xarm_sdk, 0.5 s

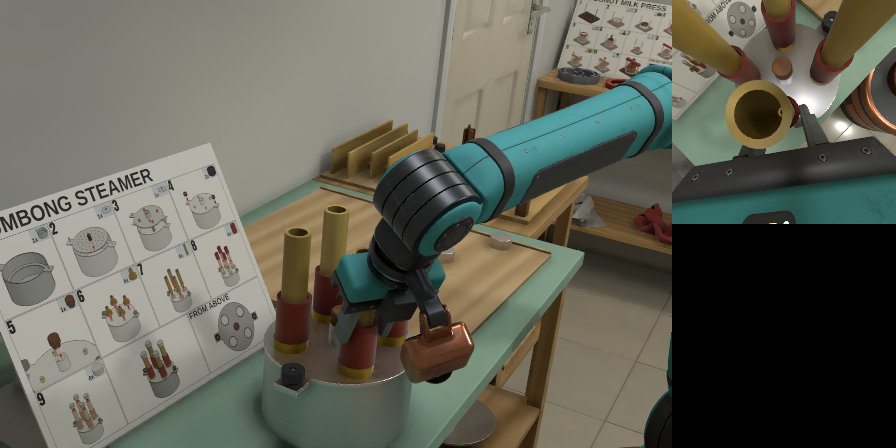R 401 590 986, 38 -27 -88, -57 -82 0, 42. Camera -23 1442 1514, 45 -81 -39, -86 -51 7
arm.set_servo_cartesian([401.3, 590.0, 986.2, 179.9, -28.0, -34.7])
arm.set_gripper_position(323)

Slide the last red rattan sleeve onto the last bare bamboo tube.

arm.set_servo_cartesian([401.3, 589.7, 986.4, 179.9, -27.9, -34.7])
arm.set_gripper_position(439)
